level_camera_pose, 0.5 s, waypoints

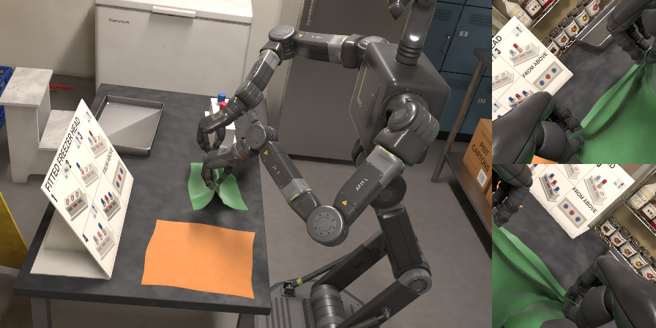R 15 961 1507, -7 100 -3, -94 -8 -33, 1, tips 15 30 124, 20 45 124, 4 47 125, -12 47 122, -28 49 110. L 43 953 1329, -5 100 1, 98 6 -18, 0, tips 15 -36 124, 21 -51 125, 4 -49 125, -13 -47 121, -27 -49 110. Base. Camera 1033, 8 55 83, 99 -14 0
R504740627493600497406492467001t500500500i500500500m500500500r500500500l500500500 L511738582495600501598506482000t500500500i500500500m500500500r500500500l500500500 B500500500

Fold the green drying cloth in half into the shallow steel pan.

R504740627493600497406492467000t500507498i500498499m500498499 L513742584495600501598505482001t500495498i500505499
